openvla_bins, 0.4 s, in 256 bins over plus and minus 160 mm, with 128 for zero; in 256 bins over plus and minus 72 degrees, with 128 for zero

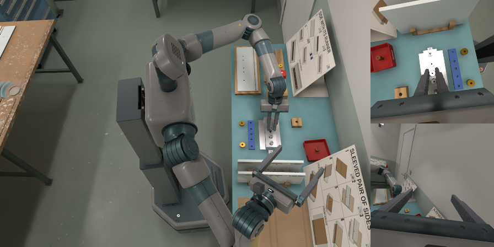R 350 115 918, 69 -60 40, 70 43 -56, 128. L 443 22 1526, 9 76 65, -99 0 15, 20. Base. Camera 2300, -12 -51 -85

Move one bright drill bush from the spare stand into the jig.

128 128 128 128 128 128 255 129 133 136 128 128 128 0 128 128 128
